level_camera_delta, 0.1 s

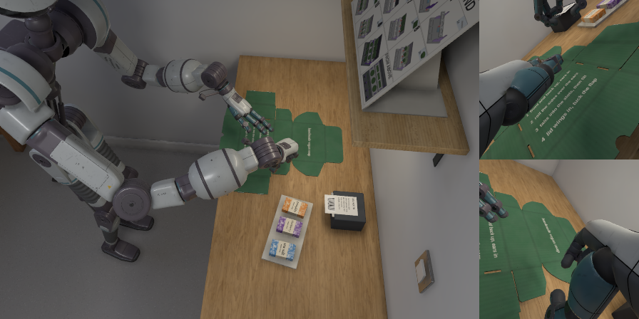R 172 1271 905, 6 100 7, 73 -9 67, 24, tips 24 27 134, 25 89 135, 8 54 93. L 19 1336 1141, 14 99 -9, -84 17 52, 35, tips 73 -128 92, 37 -177 119, 6 -189 126. Base. Camera 2220, 0 81 59, 100 0 0

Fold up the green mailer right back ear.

R513507509500498499501t500500500i500500499m500500500 L499500500500500500500t500500500i500500500m500501501 B500500500
